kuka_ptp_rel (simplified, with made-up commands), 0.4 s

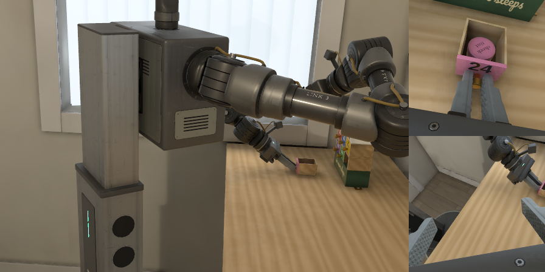R joints 74 59 -49 130 -65 32 -102, 392 -176 329, -10 78 -62, 99 12 -1, 110. L joints 73 27 -122 101 8 -40 -89, 585 60 23, 65 -48 -59, -59 -81 0, 12. Torso joints 714. Base. Camera -557 -1207 693, 49 81 -32, 86 -51 4

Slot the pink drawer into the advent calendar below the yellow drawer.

R: PTP_REL {A1 0.04, A2 0.01, A3 0.00, A4 -0.14, A5 -0.05, A6 0.12, A7 -0.09}
L: PTP_REL {A1 3.87, A2 0.63, A3 0.60, A4 5.28, A5 -0.88, A6 -3.64, A7 1.88}
L: GRIP(0.1)
